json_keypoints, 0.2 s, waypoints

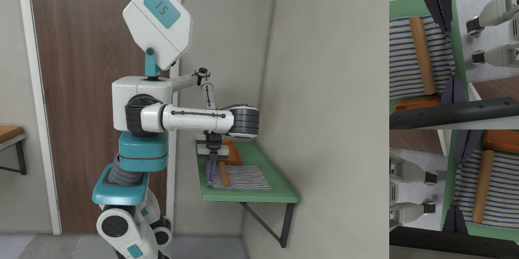R 327 -25 24, 1 13 -99, 100 -8 0, 2. L 338 125 23, -1 0 -100, -100 7 1, 2. Base. Camera 130 -967 548, 12 95 -29, 99 -10 6
{"right": {"points": [326.6, -39.8, 143.1, 316.1, -23.7, 24.1, 338.6, -25.4, 24.0]}, "left": {"points": [339.0, 124.7, 143.0, 327.0, 125.5, 23.1, 349.4, 123.8, 22.9]}, "base": [0.0, 0.0, 0.000]}

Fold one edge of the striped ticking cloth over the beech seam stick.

{"right": {"points": [340.7, -40.9, 168.4, 328.9, -24.6, 49.4, 354.0, -26.6, 49.3]}, "left": {"points": [353.4, 124.0, 169.3, 340.4, 124.9, 49.4, 364.7, 123.2, 49.2]}}
